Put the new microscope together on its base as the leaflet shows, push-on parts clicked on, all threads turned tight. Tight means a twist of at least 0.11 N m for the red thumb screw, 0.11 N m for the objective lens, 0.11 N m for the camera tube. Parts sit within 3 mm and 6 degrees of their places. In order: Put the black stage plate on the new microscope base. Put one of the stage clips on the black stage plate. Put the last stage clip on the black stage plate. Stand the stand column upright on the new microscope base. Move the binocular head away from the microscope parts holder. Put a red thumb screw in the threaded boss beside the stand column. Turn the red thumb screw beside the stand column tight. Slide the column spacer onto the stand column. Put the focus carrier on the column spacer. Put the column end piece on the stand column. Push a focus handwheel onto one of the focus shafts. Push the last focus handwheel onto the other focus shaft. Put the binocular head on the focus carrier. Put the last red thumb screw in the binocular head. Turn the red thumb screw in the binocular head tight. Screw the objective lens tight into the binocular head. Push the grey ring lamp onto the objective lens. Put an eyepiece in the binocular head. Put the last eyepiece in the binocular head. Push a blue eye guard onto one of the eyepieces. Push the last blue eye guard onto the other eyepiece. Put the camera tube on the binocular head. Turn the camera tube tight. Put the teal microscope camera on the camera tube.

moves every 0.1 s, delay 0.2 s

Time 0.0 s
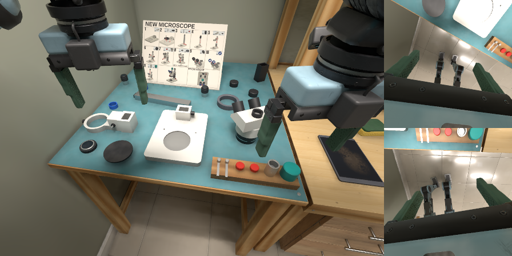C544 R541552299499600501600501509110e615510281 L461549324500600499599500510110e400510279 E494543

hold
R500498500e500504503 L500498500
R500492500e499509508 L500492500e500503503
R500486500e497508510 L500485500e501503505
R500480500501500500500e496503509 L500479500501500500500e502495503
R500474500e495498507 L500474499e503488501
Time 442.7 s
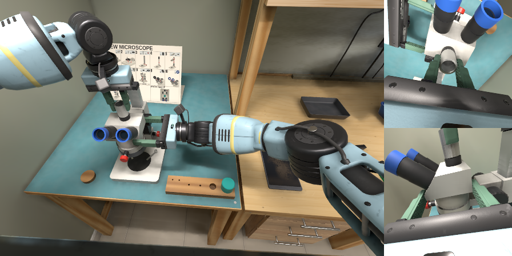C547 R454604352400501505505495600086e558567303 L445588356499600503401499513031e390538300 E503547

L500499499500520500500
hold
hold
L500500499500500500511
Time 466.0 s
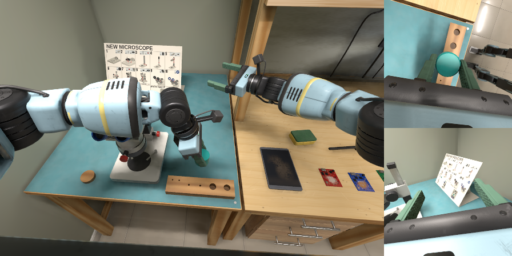C547 R522584404419507558556481581102e585553302 L503612332534594499496501400045e411550310 E503547

L462464514e471483489
L462462515e472482487
L461465515500500500500e475485487
L461465515e476486486
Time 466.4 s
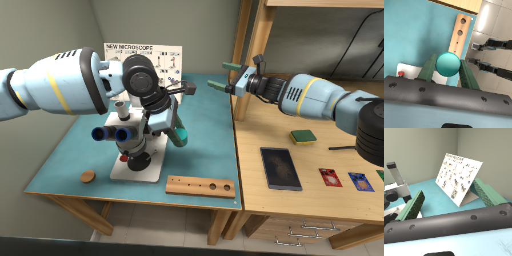C547 R522583404419507558556481581102e585553302 L486595338535594500496502400045e398542305 E503547

L460465515e478486486
L460466515501500500500e480487486
L459467515e482489487
L458468516501500500500e484490487
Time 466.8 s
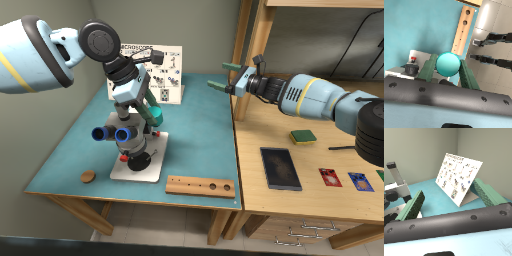C547 R522584404419507558556481581102e585553302 L469580345535594501496502400045e388536299 E503547

L458472517e487490488
L463478516501500500500
L470488513
L480500510
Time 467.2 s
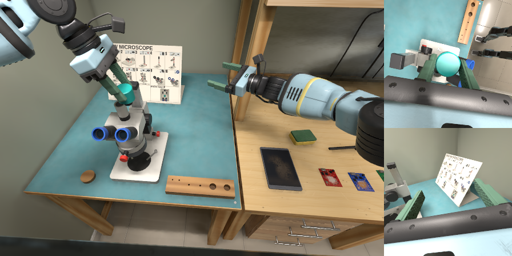C547 R522584404419507558556481581102e585553302 L449567353536593502495503400045e382532294 E503547

L490509506
L497509502
hold
L500500500
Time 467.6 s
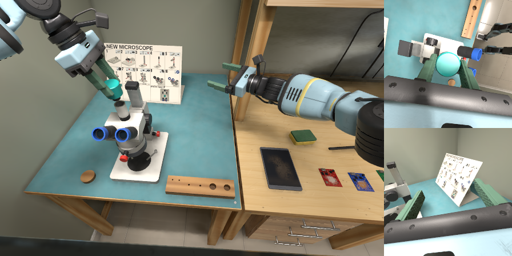C547 R522584404419507558556481581102e585553302 L445570355535594502496503400045e381533293 E503547

L500500500
L500501500
L501508501500501500500
L502514501500502501500
L502516501
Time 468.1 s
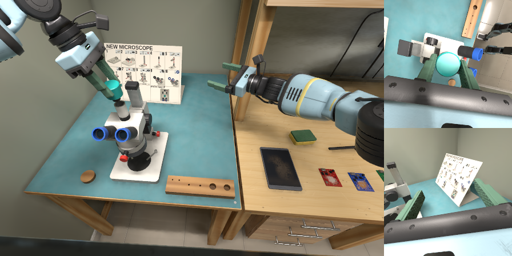C547 R522583404419507558556481581102e585553302 L445570355535594502495504400045e381534293 E503547

L501513501
L500507500
hold
hold
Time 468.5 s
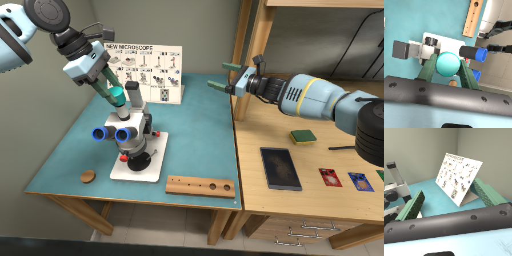C547 R522584404419507558556481581102e585553302 L446576355534594501494503400045e381536294 E503547

L500500500
L500501500
L500504500
L500507500
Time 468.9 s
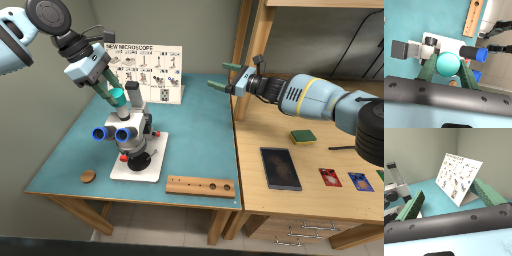C547 R522583404419507558556481581102e585553302 L446577355534594501494504400045e381536294 E503547

L500506500
hold
hold
hold
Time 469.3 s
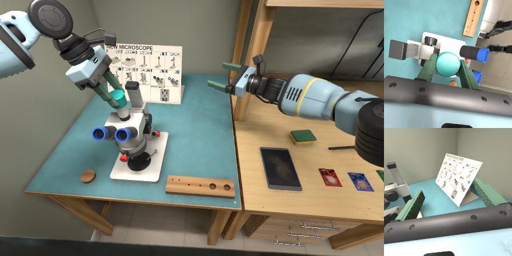C547 R522584404419507558556481581102e585553303 L446578355535594501494503400045e381537294 E503547

L500503501500500500511
hold
hold
hold
L499498499
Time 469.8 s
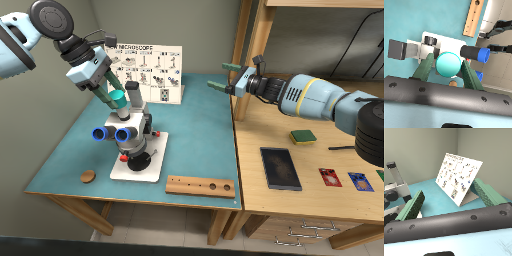C547 R522584404419507558556481581102e585553302 L446579355534594501494503400056e381537294 E503547

L496489499
L492477500
L490470500e498486497
L490470499e499485497
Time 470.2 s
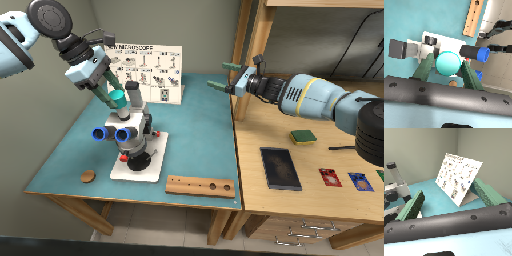C547 R522583404419507558556481581102e585553302 L445576355535594501494503400056e380536293 E503547

L492473499e500488498
L494474500
L495478499
L494475499
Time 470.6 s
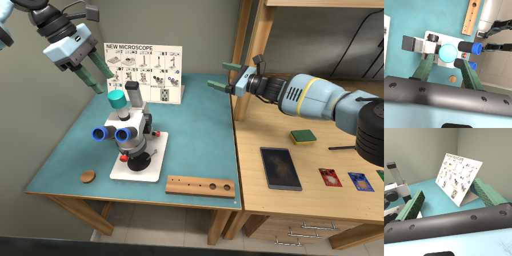C547 R522583404419507558556481581102e585553302 L441563355535594501494504400056e380530292 E503547

L494476499
L495477500
L495478500
L496482500
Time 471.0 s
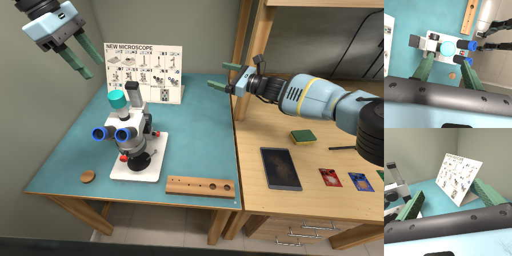C547 R522583404419507558556481581102e585553302 L438551355535594501494504400056e381526292 E503547

L498490500
hold
hold
hold
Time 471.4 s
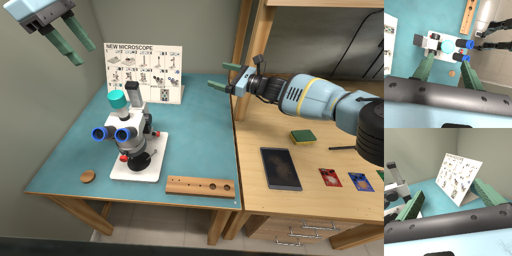C547 R522583404419507558556481581102e585553302 L437546355535594501494503400056e382524292 E503547

L500500500
hold
hold
hold
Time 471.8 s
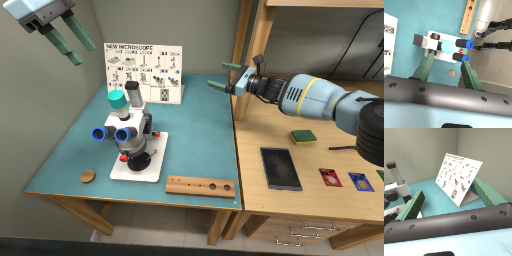C547 R522583404419507558556481581102e585553302 L437546355535594501494503400056e382524292 E503547

hold
hold
hold
hold
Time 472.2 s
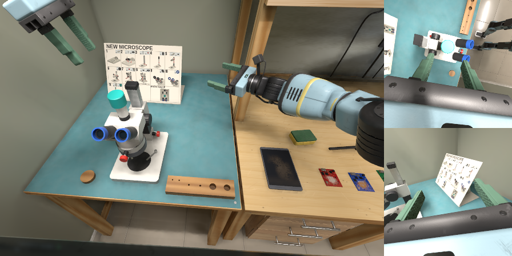C547 R522583404419507558556481581102e585553302 L437546355535594501494503400056e382524292 E503547

done
